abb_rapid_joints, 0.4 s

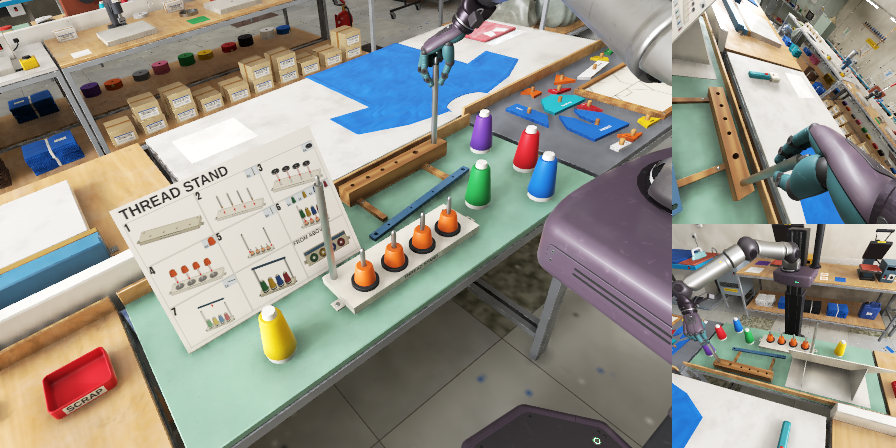R joints 17 77 -19 31 -121 -67 92, 756 -158 226, 0 0 -100, 68 73 0, 8, tips 14 35 124, 23 58 125, 7 58 125, -10 42 56, -22 42 51. Torso joints 845. Base. Camera -110 528 690, 71 -29 -64, -46 -88 -11
MoveAbsJ [16.7,77.4,-19.5,31.1,-121.2,-66.7,92.2], vmax, fine, tool0;
g_MoveTo 7.6;
Set_thumb [14.3,35.3,124.1];
Set_index [23.2,57.8,125.1];
Set_middle [6.7,58.0,125.0];
Set_ring [-10.0,42.5,56.1];
Set_little [-21.9,42.0,51.0];
Set_torso [844.7];
Set_base [0.0,0.0,0.0];

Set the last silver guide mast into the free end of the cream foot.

MoveAbsJ [15.3,67.5,-18.8,39.4,-123.4,-70.5,90.1], vmax, fine, tool0;
g_MoveTo 0.0;
Set_thumb [15.3,50.8,118.9];
Set_index [21.4,48.5,121.5];
Set_middle [6.4,51.6,122.4];
Set_ring [-10.5,42.0,56.7];
Set_little [-21.4,41.6,51.3];
Set_base [0.0,0.1,0.0];
